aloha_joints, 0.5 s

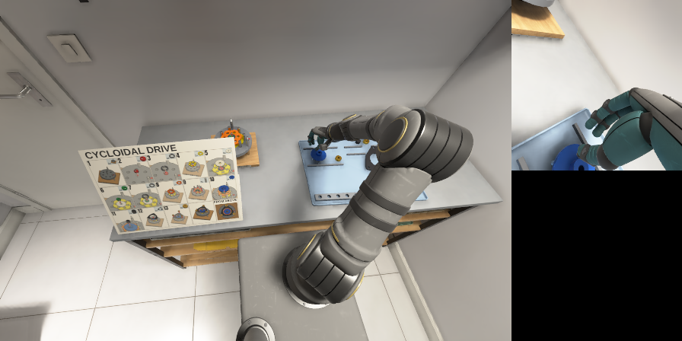R joints 47 30 24 108 42 22 -82, 507 -133 77, 0 1 -100, 96 29 0, 19, tips 12 24 104, 20 55 106, 6 55 105. Torso joints 531. Base. Head -6 57. Camera 10 151 691, 55 -6 -83, -10 -99 0
[0.826, 0.528, 0.413, 1.890, 0.725, 0.387, -1.434, 0.23, 0.012, 0.024, 0.104, 0.020, 0.055, 0.106, 0.006, 0.055, 0.105, 0.531, 0.000, 0.000, 0.000, -0.103, 0.987]

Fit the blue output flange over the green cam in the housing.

[0.864, 0.543, 0.392, 1.883, 0.737, 0.367, -1.432, 0.23, 0.012, 0.024, 0.104, 0.020, 0.056, 0.106, 0.006, 0.055, 0.105, 0.531, 0.000, 0.000, 0.000, -0.103, 0.987]
